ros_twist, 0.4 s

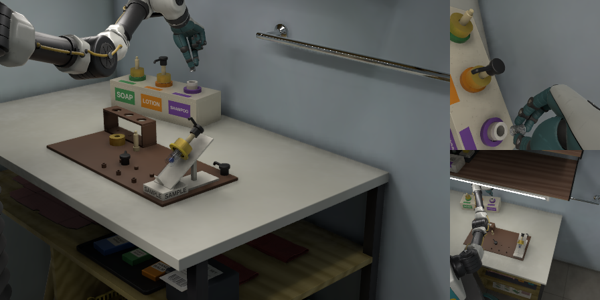R 662 -519 967, -5 -28 -96, 99 -10 -2, 8, tips 15 34 124, 24 58 125, 7 57 125, -10 43 56, -22 42 50. Base. Camera -1348 -713 1469, 93 5 -35, 5 -100 0

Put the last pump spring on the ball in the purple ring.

twist: {linear: {x: -0.001, y: -0.004, z: -0.055}, angular: {x: 0.27, y: 0.08, z: 0.00}}
gripper: {position: 0.000}
thumb: {thumb_x: 0.000, thumb_y: 0.000, thumb_z: 0.000}
index: {index_x: 0.000, index_y: 0.000, index_z: 0.000}
middle: {middle_x: 0.000, middle_y: 0.000, middle_z: 0.000}
ring: {ring_x: 0.000, ring_y: 0.000, ring_z: 0.000}
little: {little_x: 0.000, little_y: 0.000, little_z: 0.000}
cmd_vel: {linear: {x: 0.000, y: 0.000}, angular: {z: 0.000}}
